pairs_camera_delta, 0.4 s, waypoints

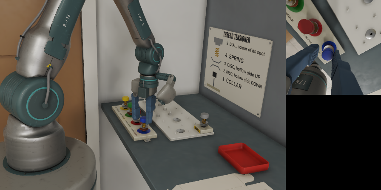R 17 91 1109, -2 94 33, 86 19 -48, 39. Base. Camera 517, 2 -94 -33

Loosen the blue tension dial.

position x=-2 y=+0 z=+1 rotation rx=-0.2 ry=-0.3 rz=+0.6 grip=-39 | base forward=+0 left=+0 turn_left=+0.0
